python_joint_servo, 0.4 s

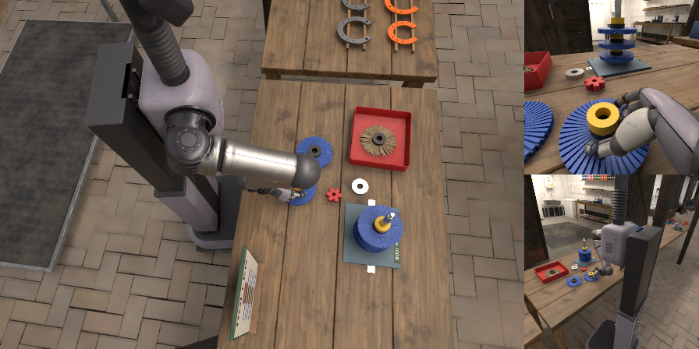R joints 74 7 13 119 5 103 52, 327 -107 23, 60 44 -67, 59 -81 0, 42, tips 14 2 104, 13 76 106, 5 36 62, -9 34 55. Torso joints 845. Base. Camera 282 -510 1141, -6 38 -92, 100 -3 -8
arm.servo_j([1.298, 0.124, 0.234, 2.071, 0.083, 1.789, 0.915])
arm.gripper.move(0.042)
arm.move_thumb(0.014, 0.002, 0.104)
arm.move_index(0.013, 0.076, 0.106)
arm.move_middle(0.005, 0.036, 0.062)
arm.move_ring(-0.009, 0.034, 0.055)
torso.move(0.845)
base.move(0.000, 0.000, 0.000)

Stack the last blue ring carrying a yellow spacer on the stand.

arm.servo_j([1.337, 0.134, 0.237, 2.124, 0.089, 1.803, 0.912])
arm.gripper.move(0.010)
arm.move_thumb(0.013, 0.026, 0.102)
arm.move_index(0.014, 0.054, 0.103)
arm.move_middle(0.005, 0.036, 0.057)
arm.move_ring(-0.009, 0.034, 0.052)
